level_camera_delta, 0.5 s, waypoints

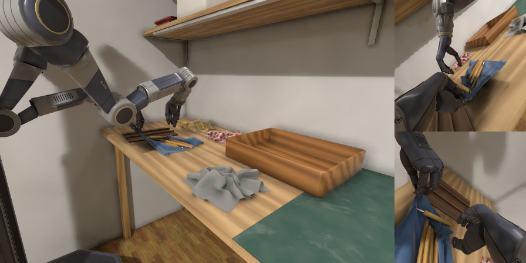R -115 222 950, -2 100 3, -50 -4 87, 34, tips 15 22 124, 21 71 125, 4 72 125, -12 72 122, -28 74 109. L -263 241 914, 31 95 8, -91 32 -25, 0, tips 15 -39 125, 21 -52 126, 4 -50 125, -13 -47 122, -28 -49 109. Base. Camera 1070, 0 27 96, 100 -1 0

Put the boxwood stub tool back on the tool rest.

R474500502500493500500t500500500i500500500m500500500r500500500l500500500 L498497501501503497500t504468485i498521491m501507496r500500500l500500500 B500500500
